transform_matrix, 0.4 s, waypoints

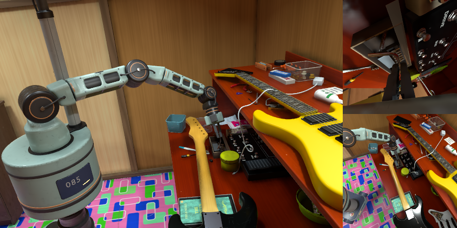R 445 604 51, 49 -29 -82, 78 56 27, 4. Camera 1031 -352 704, -62 67 -41, 76 65 -10
matrix: -0.377 0.783 0.494 0.445 0.775 0.559 -0.295 0.604 -0.507 0.272 -0.818 0.051; gripper: 0.004

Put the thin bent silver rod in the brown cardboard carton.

matrix: -0.378 0.783 0.494 0.445 0.775 0.560 -0.294 0.604 -0.507 0.272 -0.818 0.030; gripper: 0.019
